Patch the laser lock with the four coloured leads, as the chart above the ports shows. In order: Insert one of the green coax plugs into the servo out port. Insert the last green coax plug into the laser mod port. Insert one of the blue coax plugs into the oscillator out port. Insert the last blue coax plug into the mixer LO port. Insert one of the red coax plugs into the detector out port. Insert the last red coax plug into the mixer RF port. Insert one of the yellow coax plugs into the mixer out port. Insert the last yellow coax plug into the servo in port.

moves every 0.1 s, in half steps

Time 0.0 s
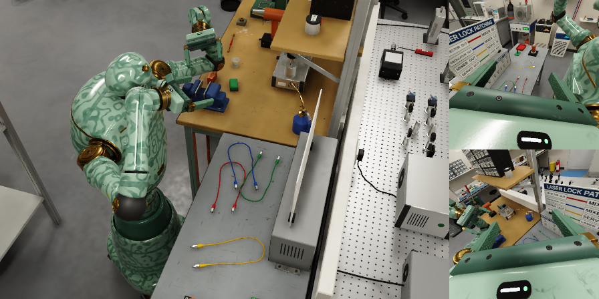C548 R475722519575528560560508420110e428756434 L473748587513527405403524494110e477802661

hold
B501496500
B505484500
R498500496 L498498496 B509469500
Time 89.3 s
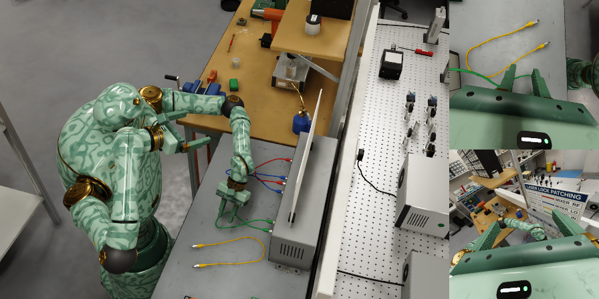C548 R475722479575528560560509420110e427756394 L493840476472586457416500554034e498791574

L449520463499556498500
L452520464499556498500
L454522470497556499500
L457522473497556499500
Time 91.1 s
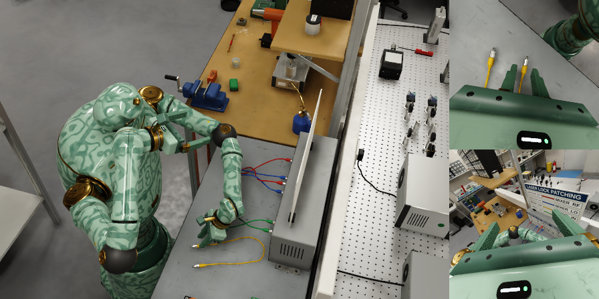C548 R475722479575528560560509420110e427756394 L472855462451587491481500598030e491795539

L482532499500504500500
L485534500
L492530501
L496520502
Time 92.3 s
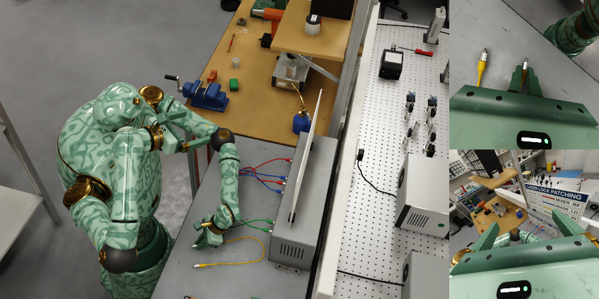C548 R475722480575528560560508420110e427756394 L469862462450586492483499599012e490799537

hold
hold
L500496500
L501484502497498499500
L506464504498490501500
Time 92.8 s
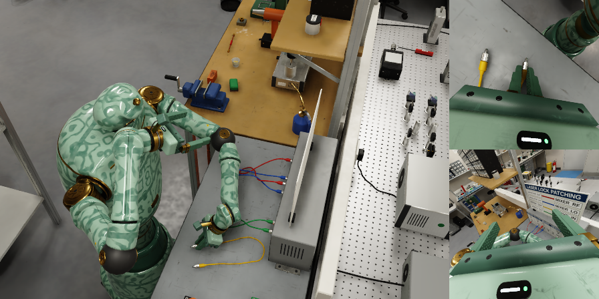C548 R475722479575528560560509420110e427756394 L469861462451586491483500599012e490799538

L512452508500478500500
L518456507500462500500
L524464505501450502500
L528472503502446504500
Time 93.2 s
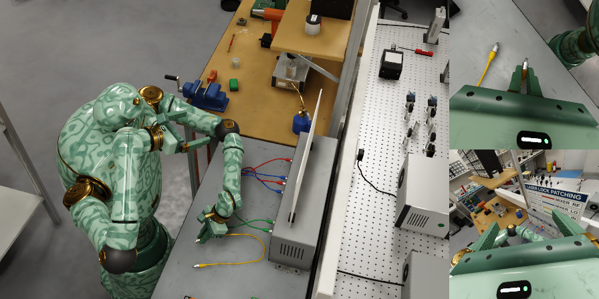C548 R475722479575528560560509420110e427756394 L473853463454586478458501591012e494796548

L531478506503444501500
L534482509503444501500
L538482512501444502500
L540486517501444502500
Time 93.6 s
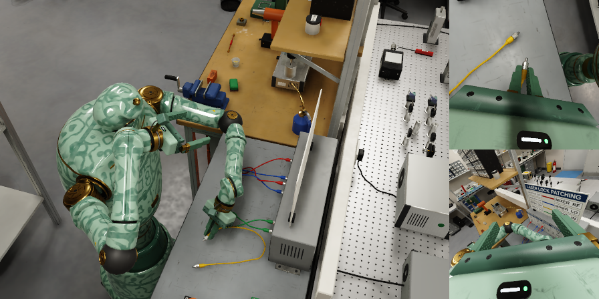C548 R475722479575528560560509420110e427756394 L480848465466586462426500567012e497795559

L545488522501444502500
L548490525500444500500
L550492528500442500500
L550494530501442502500
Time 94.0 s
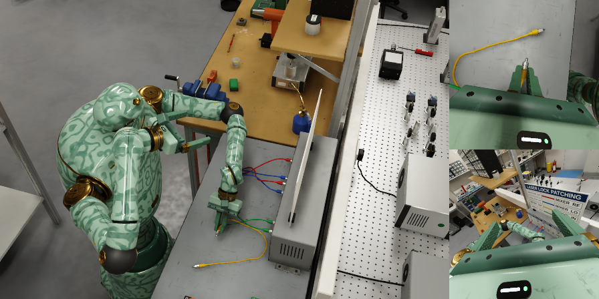C548 R475722479575528560560509420110e427756394 L490846470484585450405501531012e498795570

L552496534503442501500
L554498538503442501500
L554498539500444500500
L555500541500444500500
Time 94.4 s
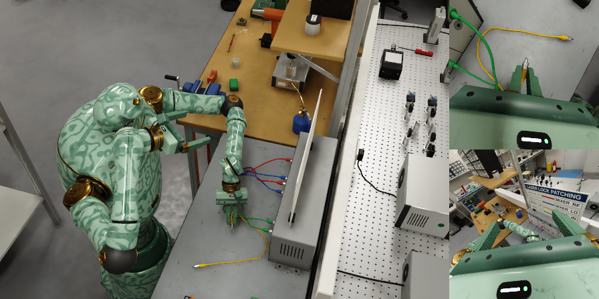C548 R475722479575528560560509420110e427756394 L501845477505585448400500490012e497794579

L554502544502444499500
L553502546502442499500
L552504549500442500500
L550504550500444500500
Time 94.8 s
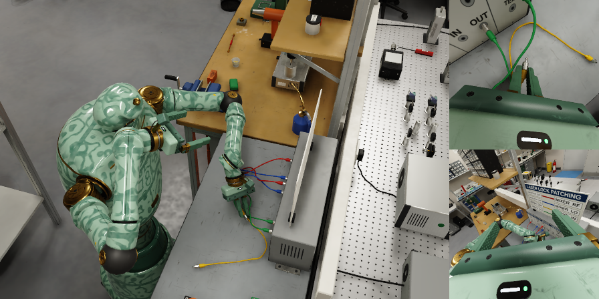C548 R475722479575528560560509420110e427756394 L513846487527584454413500451012e496795585

L550504550503444501500
L549504551503442501500
L546506550502442499500
L539506548502446499500
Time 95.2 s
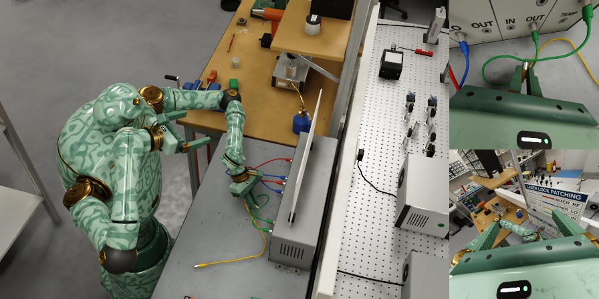C548 R475722479575528560560509420110e427756394 L523846497543584468440500420012e496795588

L536506547502448499500
L536506541502454499500
L532508534502464499500e505486496
L527506521500480500500e505482496
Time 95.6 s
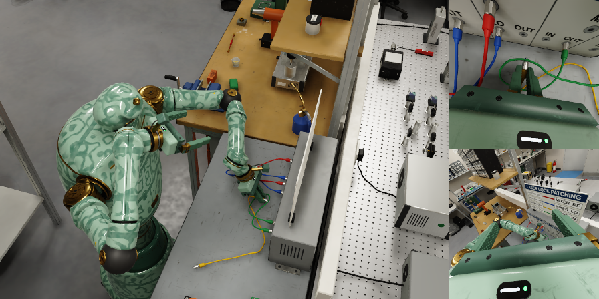C548 R475722479575528560560509420110e427756394 L531848506552584484470500405012e496794588

L522504510e502486499
L512502503
L503500501500500500500
hold
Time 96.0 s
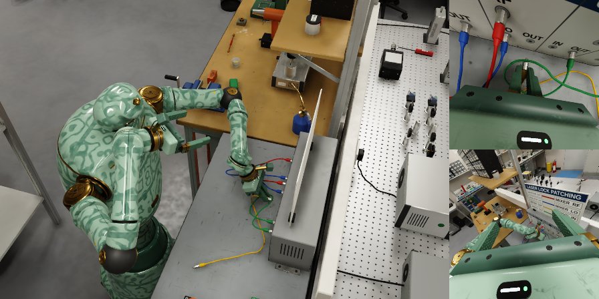C548 R475722479575528560560509420110e427756394 L534849508552584485473500404012e496792587

hold
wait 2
L498510496
L496522495
L492536492
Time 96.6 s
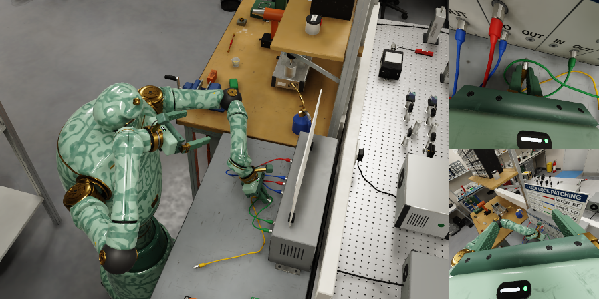C548 R475722479575528560560509420110e427756394 L534851507552584485473500404012e496793587

L488544492e501514487
L488538492e502506486
L491522495e502500490
L496510500e501498497
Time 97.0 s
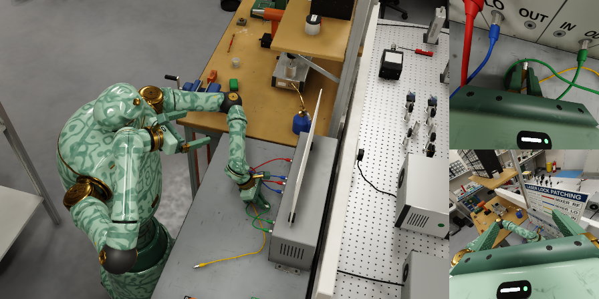C548 R475722479575528560560509420110e427756394 L532858505552584485473500404012e496795584

hold
L498500501
hold
hold
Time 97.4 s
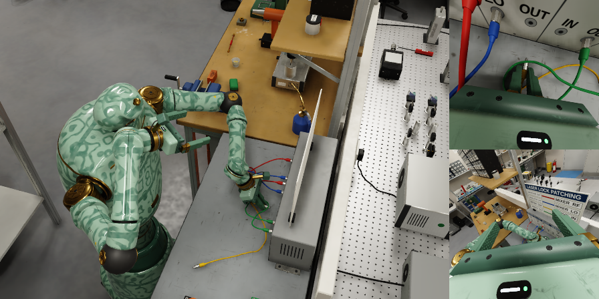C548 R475722479575528560560509420110e427756394 L532859506552584485473500404012e496795584

L492500501
L484500503
L476500504
L472500506
